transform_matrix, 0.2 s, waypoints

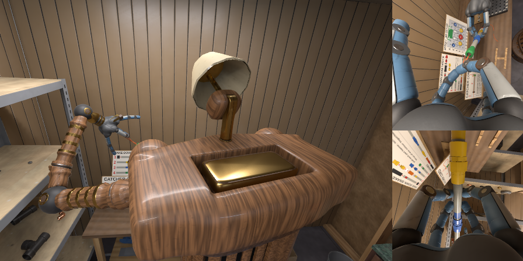R 623 97 370, 24 73 -64, -65 61 46, 29, tips 0 -24 178, 25 0 178, 0 25 179, -25 0 178. L 658 328 633, 31 -68 -66, -91 -41 0, 0, tips 0 8 165, 131 0 169, 0 -8 165, -131 0 169. Base. Camera -453 298 1127, 86 -33 -39, -33 -94 5
right matrix: -0.724 -0.646 0.242 0.623 -0.300 0.611 0.733 0.097 -0.621 0.458 -0.636 0.370; gripper: 0.029; thumb: 0.000 -0.024 0.178; index: 0.025 0.000 0.178; middle: 0.000 0.025 0.179; ring: -0.025 0.000 0.178
left matrix: 0.274 -0.912 0.305 0.658 -0.603 -0.410 -0.684 0.328 0.749 0.004 -0.663 0.633; gripper: 0.000; thumb: 0.000 0.008 0.165; index: 0.131 0.000 0.169; middle: 0.000 -0.008 0.165; ring: -0.131 0.000 0.169
base: 0.000 0.000 0.000

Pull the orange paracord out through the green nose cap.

right matrix: -0.726 -0.641 0.248 0.625 -0.333 0.644 0.689 0.118 -0.601 0.418 -0.681 0.352; gripper: 0.014; thumb: 0.001 -0.015 0.173; index: 0.013 -0.007 0.172; middle: -0.008 0.013 0.173; ring: -0.015 0.006 0.173
left matrix: 0.321 -0.881 0.347 0.660 -0.586 -0.473 -0.658 0.365 0.744 0.008 -0.668 0.601; thumb: 0.000 0.003 0.161; index: 0.129 0.000 0.170; middle: 0.000 -0.001 0.160; ring: -0.129 0.000 0.170
